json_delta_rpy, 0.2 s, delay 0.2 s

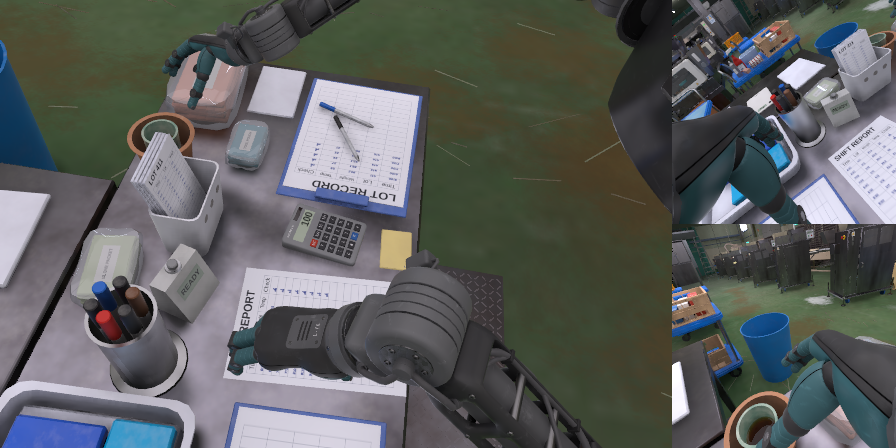R 700 -467 176, 64 23 -73, 34 -94 0, 93, tips 15 -7 124, 24 101 125, 6 101 125, -10 40 66. L 578 143 267, 1 -4 -100, -91 42 -3, 96, tips 15 12 123, 21 -106 124, 4 -106 125, -13 -107 122. Base. Camera 613 372 846, -16 -57 -81, -98 20 6

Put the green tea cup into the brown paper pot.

{}
